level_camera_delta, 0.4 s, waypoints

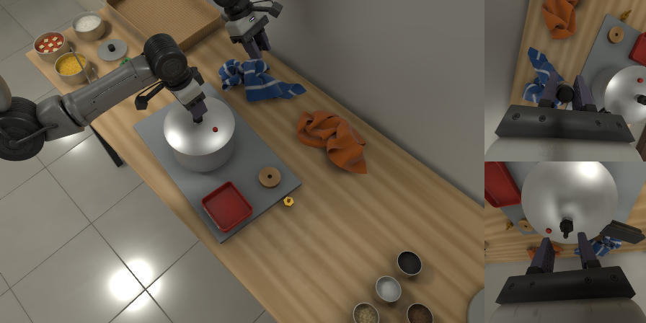R -134 750 563, 21 98 2, -59 11 80, 42. L 30 732 727, 42 84 -34, -63 0 -78, 27. Base. Camera 959, -2 88 47, 100 2 0

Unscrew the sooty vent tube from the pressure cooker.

R504544500498500524500 L500500500500500500473 B500500500
